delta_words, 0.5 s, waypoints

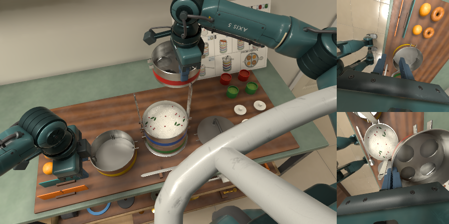R 36 460 431, 0 100 0, -25 0 97, 3. L -232 553 200, 1 100 1, -23 0 97, 36. Base. Camera 748, -1 83 55, 100 2 0

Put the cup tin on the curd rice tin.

R left 42 up 68 near 80 tipaway 0 close 3 L up 1 B500500500
